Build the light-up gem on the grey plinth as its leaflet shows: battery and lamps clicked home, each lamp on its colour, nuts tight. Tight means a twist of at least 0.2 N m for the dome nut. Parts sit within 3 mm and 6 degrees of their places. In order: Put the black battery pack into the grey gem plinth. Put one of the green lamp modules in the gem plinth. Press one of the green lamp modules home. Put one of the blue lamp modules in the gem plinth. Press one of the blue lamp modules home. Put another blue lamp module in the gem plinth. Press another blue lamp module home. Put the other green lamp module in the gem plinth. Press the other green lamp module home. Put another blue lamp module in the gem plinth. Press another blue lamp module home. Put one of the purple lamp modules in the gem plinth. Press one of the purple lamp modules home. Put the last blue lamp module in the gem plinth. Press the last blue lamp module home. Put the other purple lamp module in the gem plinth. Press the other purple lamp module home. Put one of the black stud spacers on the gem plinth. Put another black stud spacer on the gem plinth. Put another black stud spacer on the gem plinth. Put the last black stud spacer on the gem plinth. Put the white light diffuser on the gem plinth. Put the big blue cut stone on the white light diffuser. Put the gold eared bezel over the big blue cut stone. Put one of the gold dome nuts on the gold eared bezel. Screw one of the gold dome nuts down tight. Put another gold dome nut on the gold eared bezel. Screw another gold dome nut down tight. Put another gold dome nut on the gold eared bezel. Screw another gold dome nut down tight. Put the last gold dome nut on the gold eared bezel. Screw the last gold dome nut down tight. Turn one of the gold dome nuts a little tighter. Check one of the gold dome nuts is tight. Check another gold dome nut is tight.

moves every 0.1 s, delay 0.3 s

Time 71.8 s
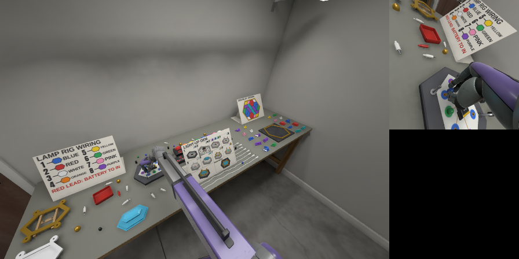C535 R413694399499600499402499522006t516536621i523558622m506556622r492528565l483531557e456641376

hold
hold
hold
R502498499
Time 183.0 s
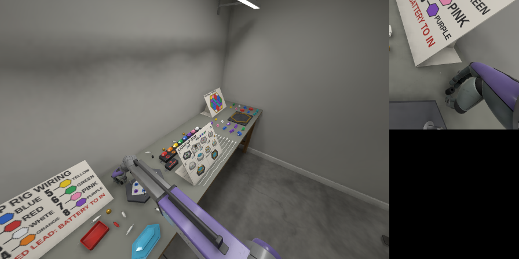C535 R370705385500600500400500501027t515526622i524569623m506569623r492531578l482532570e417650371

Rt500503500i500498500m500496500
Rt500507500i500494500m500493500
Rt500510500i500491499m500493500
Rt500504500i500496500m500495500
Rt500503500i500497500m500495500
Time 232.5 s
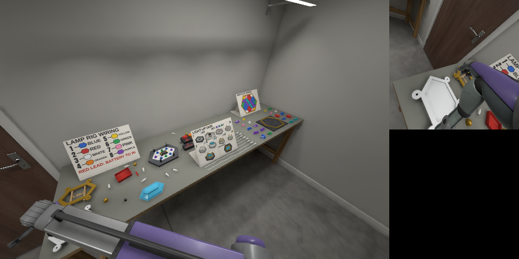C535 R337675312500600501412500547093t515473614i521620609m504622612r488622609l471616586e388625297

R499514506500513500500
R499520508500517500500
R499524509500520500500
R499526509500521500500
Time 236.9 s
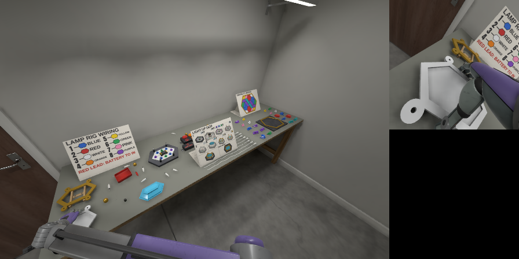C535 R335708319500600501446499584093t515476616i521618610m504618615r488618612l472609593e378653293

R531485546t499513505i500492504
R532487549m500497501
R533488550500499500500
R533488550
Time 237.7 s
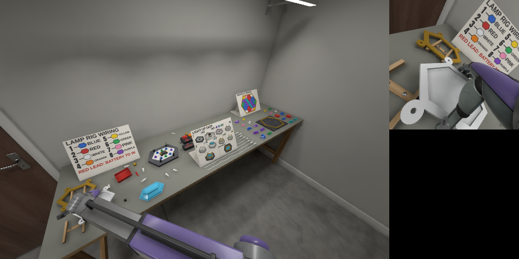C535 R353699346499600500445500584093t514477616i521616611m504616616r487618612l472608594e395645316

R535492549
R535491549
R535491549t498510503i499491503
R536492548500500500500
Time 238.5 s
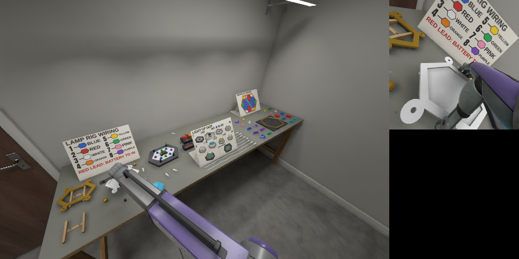C535 R379693384499600500444499583093t515478616i521616611m504616616r488617613l472608594e418640348

R537494547
R538494547
R538494547
R538495547500499500500t500509503i500491503m500496501r500497501
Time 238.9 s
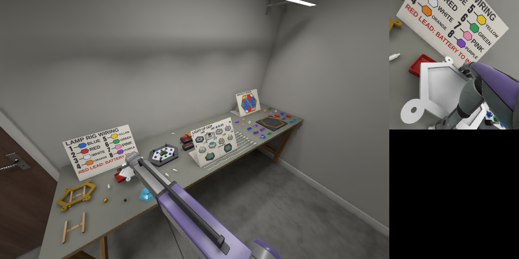C535 R392691403499600500443499582093t515478616i521616611m504616616r488617613l472608594e430638365

R538495547
R539496547
R539496546501500500500r500498501
R539498545
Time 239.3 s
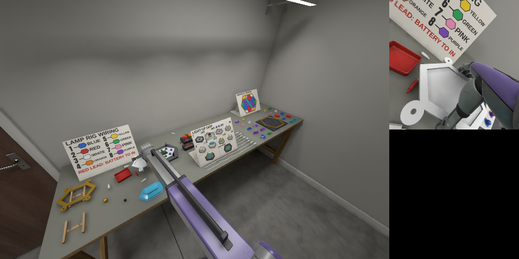C535 R405689419499600500443499582093t514477616i521616612m504615617r488617613l472608594e442637381

R537500544
R532504537
R522507525501499500500
R512507512
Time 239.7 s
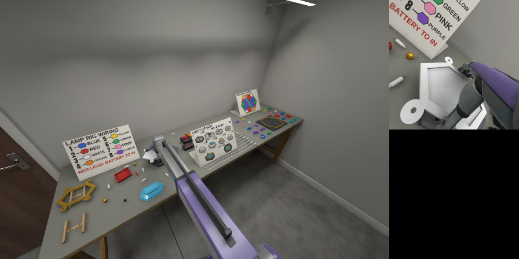C535 R421689439499600500442499582093t515478616i521616611m504616616r488617612l472608594e454636397

R505503504
R502500500
Rt498507503i500490505m500495502
hold
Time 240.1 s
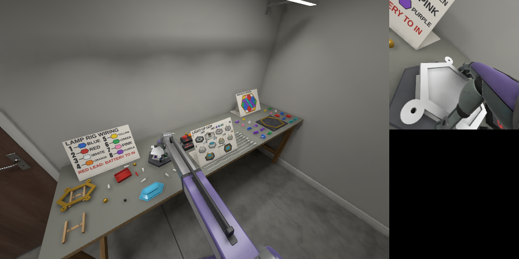C535 R430691451499600501441499581093t515478616i521616611m504616616r488617612l472608594e461639407

hold
hold
R501498499499500500500
R500498498
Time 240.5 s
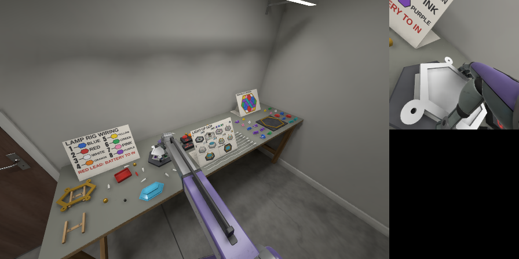C535 R430692451499600501441499581093t514477616i522616612m504616617r488617612l472608594e461639408

Rt500508503i499490504
hold
hold
hold
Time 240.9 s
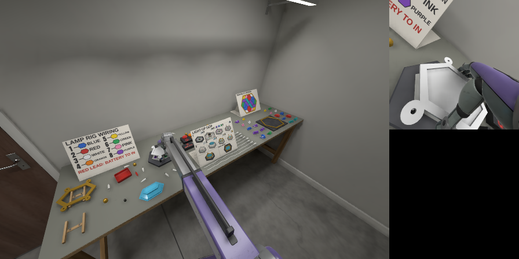C535 R430692451499600500441499581093t514477616i522616612m504616617r488617612l472608594e461639408

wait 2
R501500501501500501500
R500501502501499502500
R500503502501499503500
R500503501
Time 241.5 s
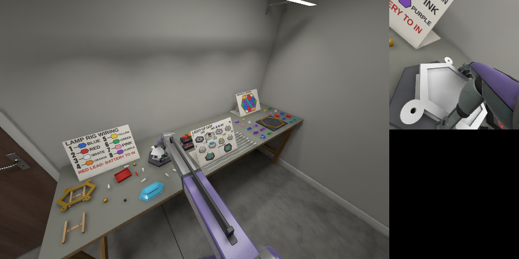C535 R430692450499600500441500581093t515477616i521616612m504616617r488617612l472608594e461639408

R500504500
R501503500
R501502499
hold
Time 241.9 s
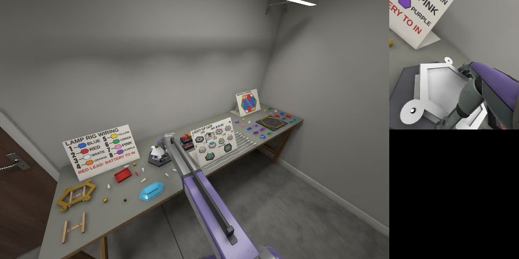C535 R429693451497600501441497580093t515477616i521616612m504616617r488617612l472608594e462641408

R501498499
hold
hold
hold
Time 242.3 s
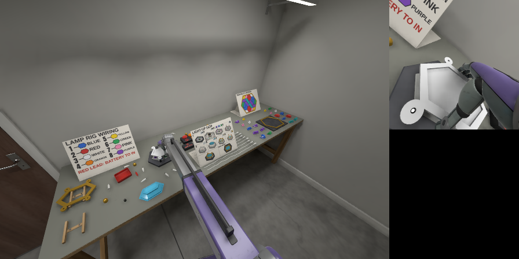C535 R429695451497600501441497580093t515477616i521616612m504616617r488617612l472608594e462642408

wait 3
R501503500
R501508500
R501511499
R501510499i500489504m500494501
R501506499
hold
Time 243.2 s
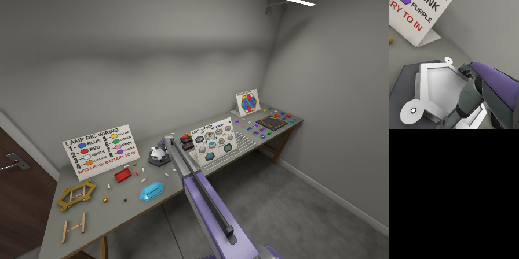C535 R429697452497600501441497580093t515477616i521616612m504616617r488617612l472608594e462644409

hold
R501499499500501500500t498506502i500492503m500496501
Rt500502501i500497502m500499501r500499500
Rt500499500i500501500m500501500r500501500
R501497500r500501500l500501499
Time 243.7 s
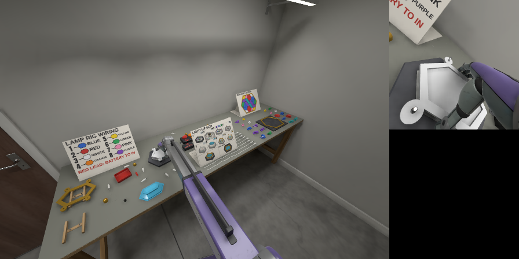C535 R429699452497600501441497580093t515477616i521616612m504615616r488617612l472608594e462647409

R501491500500499500500t500498499i500500499m500500499r500501499
R501484500t500498499i500500499m500500499r500501499l500502498
R502480499t500496498i500503497m500503497r500503497l500503497
R502480499t500496496i500504497m500505496r500505496l500505496
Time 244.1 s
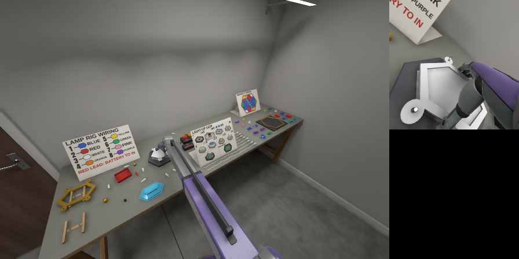C535 R429699452497600501441497581093t515476616i522618611m504617616r488619612l472608594e461647409

R501486499t500498496m500505496l500505495
R501493499t500500498m500503498r500502498l499505495
Rt500501499l499505495
Rl499503497
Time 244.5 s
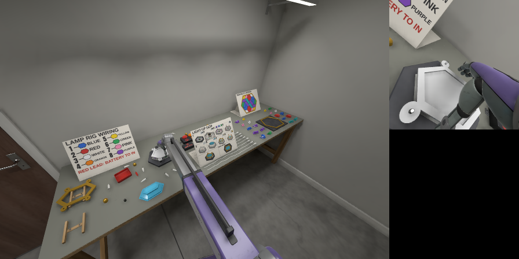C535 R429693452497600501441497580093t515472614i522620609m504620613r488622609l472612591e462641409

hold
R501498496t500502503i500496503m500497502r500497503l501495505
R502496489t500508505i500492505m500493505r500494505l501492507
R502492476t500511506i500489507m500490507r500491507l501490509
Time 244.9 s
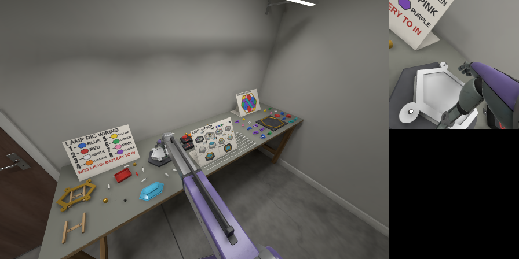C535 R429692452497600501441497580093t515471611i522621608m504623611r488623607l470618585e462640409

R502488462t500511505i500489507m500489507r500489507l501490508
R502486451i500490507m500489507r500489507l500490507
R501487445t500504501i500490505m500489504r500489505l500491506
R499490443499499499500t499503501i500490504m500489503r500489503l500492505
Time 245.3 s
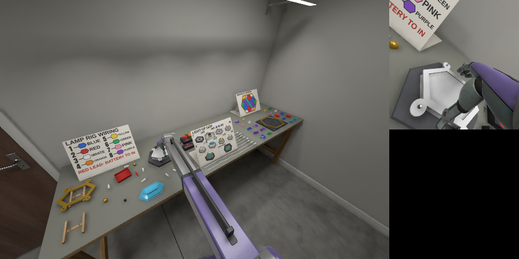C535 R429690446497600501441497580093t515480616i522612614m504615617r488616613l471609593e462639405

R498493442t500505503i500490503m500489501r500488501l501494503
R497495442t500508502m500490500r500490500l501494503
R496498442t500508501i500496501m500490500r500490500l500493503
R495499442499500499500t500509500m500490500r500490500l500493503
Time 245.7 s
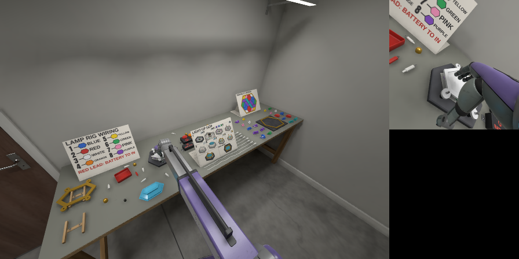C535 R429686425497600501440498580093t515487620i521600620m504601623r488602619l472598601e463635386

R496500442t500508500i500496501m500495500r500495500l500497501
R497501442t500509500i500493501m500495500r500496500l500497501
R497502441500500499500t500510500i500491501r500497500l500497501
R496504443t500502500i500494501m500499500
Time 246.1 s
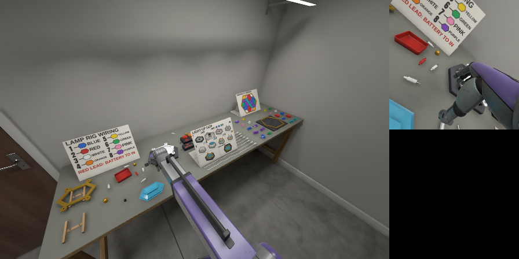C535 R427686403498600501440498580079t515497622i521594622m504588623r488589620l472590604e463634365

R497507445499500499500t500506501i500493501m500497500
R498510455t500501500i500499500m499500500
R499512470t500504500
R500510486m499500500
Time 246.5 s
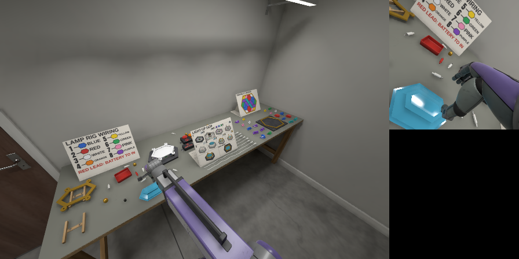C535 R426687381499600501440498580065t515506622i521586623m504586623r488586620l472587605e463635344

R500506495t500508499i499497500m500498500
Rt499500500i499500500m501500500
Rt500499500i500501500
hold
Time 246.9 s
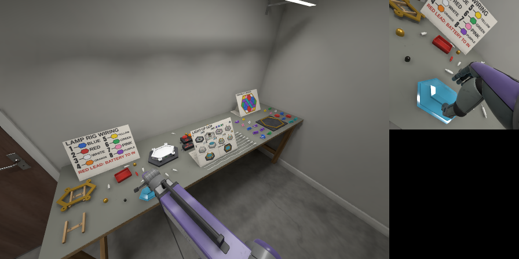C535 R425692371500600501440499580060t515510622i521585623m503585623r488585620l472586605e463638333

Rt500499500m500501500
hold
R502500501
hold
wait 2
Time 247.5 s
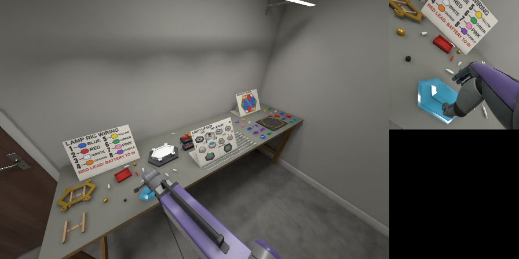C535 R425692371500600500440500580060t515510622i521585623m504585623r488585620l472586605e463638333

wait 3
R501505500
R500511500
R500517499
R500520499
R501518499
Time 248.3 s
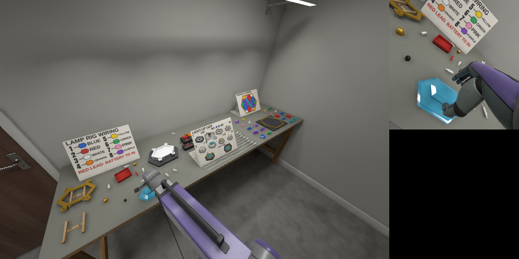C535 R425693371500600500440500580060t515510622i521585623m504585623r488585620l472586605e463639333

R501513500
R501506500
R501502500
hold
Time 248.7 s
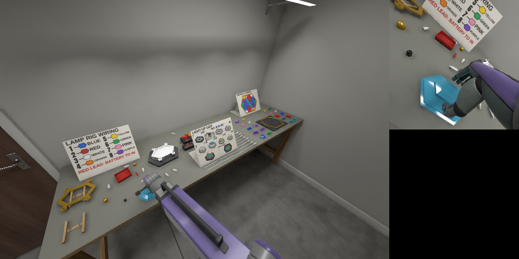C535 R425700371500600500440500580060t515510622i521585623m504585623r488585620l472586605e462645333

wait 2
Rt500503500i500497500m500497500r500497500l500498501
Rt500507500i500493500m500493500r500493500l500495501
Rt500510500i500490500m500490500r500490500l500492502
Rt500510500i500489500m500489500r500489500l501490502
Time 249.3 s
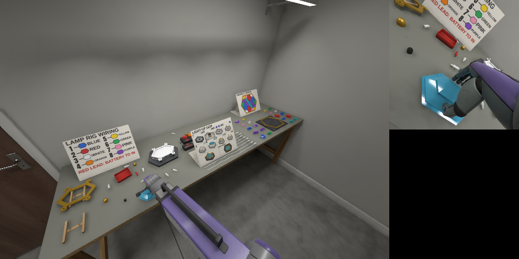C535 R425702371500600500440500580060t515510622i521585623m504585623r488585620l472586605e462646333

Ri500495500m500495500r500495500l501492501
Rt500494500i500499500m499500500r500495500l500497500
Rt500500499i500497500m500499500r500499500l500497500
Rt501507498i500493499m500497499r500498500l500497500
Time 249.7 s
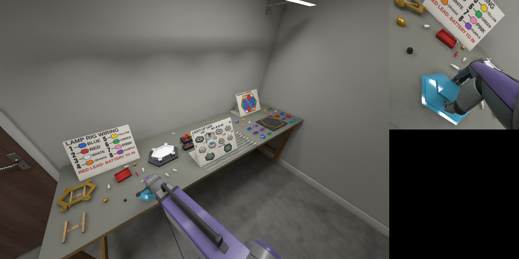C535 R425702371500600500440500580042t515518622i521575623m504575623r488575620l472577607e462646333

Rt501515497i500490499m500494499r500497499l500499500
Rr500496499l500497500
R501496500t501515497i499489498m500493499l500495500
R501490501i499489498
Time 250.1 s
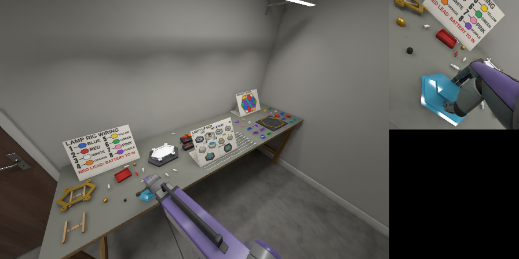C535 R425702371500600500440500580042t515516622i521573623m504574623r488574620l472573607e462646333

R502482508r500498500
R502473520t500516497m500495499
R503471534
R503469544
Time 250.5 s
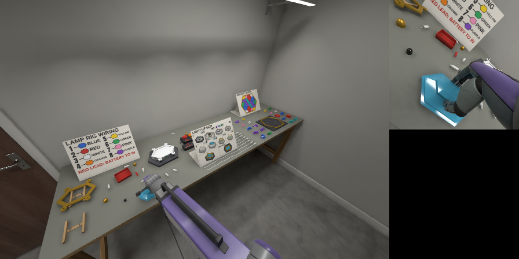C535 R425700371500600500440500580040t516517622i521572623m504572623r488572619l472568607e463645333

R505473550
R505474552
R504477553501501500500
R504478554
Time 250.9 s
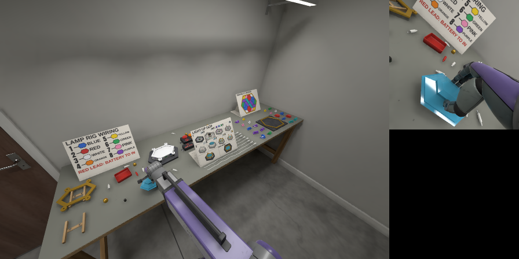C535 R426690384500600500440500580040t515516622i521572623m504572623r488572620l472567607e462638343

R504481555
R503483555
R502486555
R503490556
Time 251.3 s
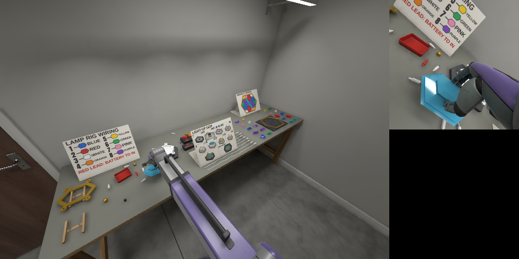C535 R427682405500600500441500581040t515516622i521572623m504572623r488572620l472567607e461631362

R503495556
R503500556
R504505554
R505511551
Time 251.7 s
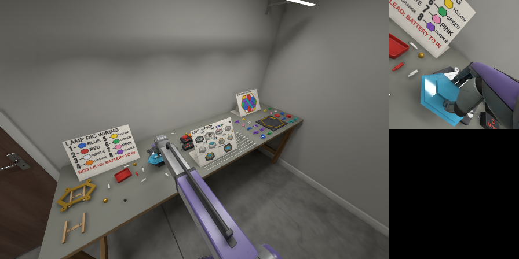C535 R428678427500600500441500581040t515516622i521572623m504572623r488572620l472567607e460627382

R505515540
R503516524
R502512510
hold
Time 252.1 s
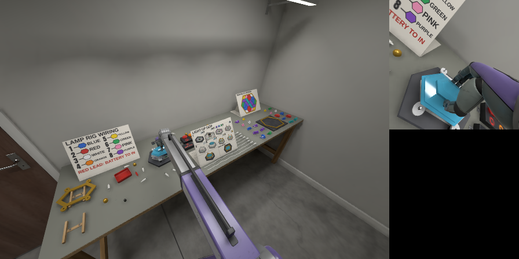C535 R429681448500600500441500581040t515516622i521572623m504572623r488572620l472567607e460629403

Rt499516497r500497500
R501498499
hold
hold
